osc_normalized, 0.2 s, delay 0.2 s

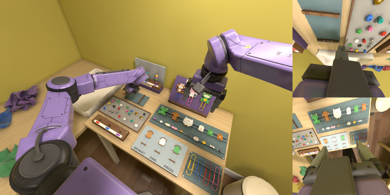R 488 39 286, 0 0 -100, 0 -100 0, 94. L 541 448 62, -2 45 -89, -100 6 5, 1. Base. Camera 117 42 653, 57 36 -74, 53 -85 0

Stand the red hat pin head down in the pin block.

[0.000, 0.000, 0.000, 0.000, 0.000, 0.000, -1.00, -0.150, 0.031, 0.023, -0.219, 0.042, -0.049, 1.00, 0.000, 0.000, 0.000]
